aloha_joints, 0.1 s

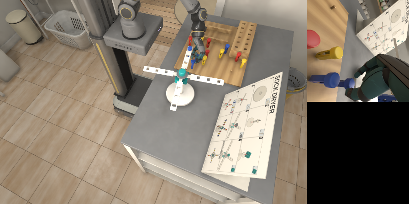R joints -10 27 -3 114 -62 48 87, 464 -72 931, -28 -32 -91, 76 -65 0, 16, tips 13 19 105, 13 59 105, 5 37 62. Torso joints 587. Base. Camera 595 -787 1717, -26 43 -87, 91 40 -7
[-0.169, 0.467, -0.046, 1.989, -1.081, 0.842, 1.516, 0.20, 0.013, 0.019, 0.105, 0.013, 0.059, 0.105, 0.005, 0.037, 0.062, 0.587, 0.000, 0.000, 0.000]

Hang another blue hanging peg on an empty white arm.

[-0.171, 0.484, -0.057, 2.007, -1.107, 0.817, 1.552, 0.12, 0.013, 0.024, 0.105, 0.013, 0.053, 0.105, 0.005, 0.037, 0.063, 0.587, 0.000, 0.000, 0.000]
